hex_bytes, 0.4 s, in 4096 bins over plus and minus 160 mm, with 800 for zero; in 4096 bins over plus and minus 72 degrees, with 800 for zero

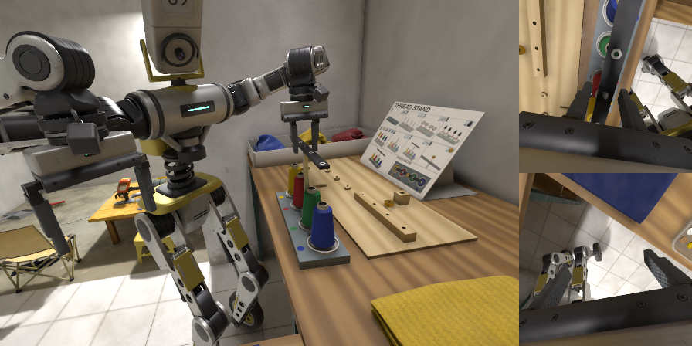R -233 170 305, 0 100 0, -61 0 -79, 110. L 105 176 625, 1 100 -5, -100 0 -9, 40. Base. Camera 1208, -3 35 93, 100 9 0

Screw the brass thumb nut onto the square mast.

80080080080080080000080D6FE5A27FF7F6769A29800800800
